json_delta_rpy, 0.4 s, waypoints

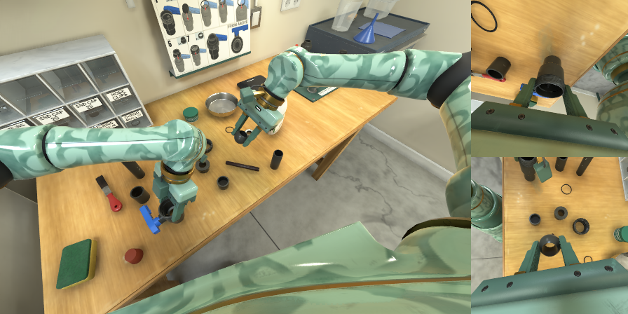R 449 -139 157, -2 51 -86, 86 44 25, 38. L 327 97 89, -20 41 -89, -90 -43 1, 53. Base. Head -17 54. Camera 130 -21 532, 56 -17 -81, -30 -96 0

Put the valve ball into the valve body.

{"right": {"position": {"x": 0.0, "y": -0.2, "z": -0.2}, "grip": 0.31}, "left": {"position": {"x": 0.0, "y": -0.7, "z": -2.3}, "rotation": {"roll": 0.5, "pitch": -0.1, "yaw": 0.0}, "grip": 0.39}, "base": {"forward": 0.0, "left": -0.1, "turn_left": 0.0}}
